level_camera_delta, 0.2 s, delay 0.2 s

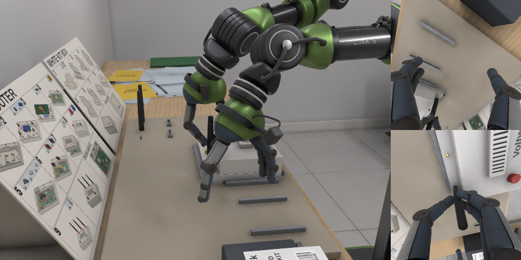R 25 321 735, 7 100 -1, 100 -7 -3, 4, tips 0 -11 146, 12 10 146, -12 10 147. L 70 327 558, 0 100 0, -86 0 -52, 122, tips 0 70 145, 12 -69 146, -12 -69 146. Base. Camera 435, -1 38 93, 100 1 0

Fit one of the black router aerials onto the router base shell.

R501501503498617496496t500510496i500490496m500490496 L500500500500500500499t500500500i500500501m500500500
